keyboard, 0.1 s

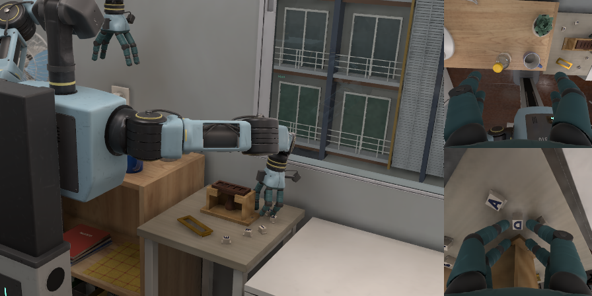R 161 729 1532, -18 98 -6, 34 0 -94, 25, tips 19 -21 131, 19 20 131, -19 20 131, -19 -20 131. L -313 308 1674, 0 100 0, 88 0 -48, 112, tips 19 66 131, 19 -66 131, -19 -66 131, -19 66 131. Base. Camera 753, 1 33 94, 100 -4 0

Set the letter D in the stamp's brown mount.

R> x9
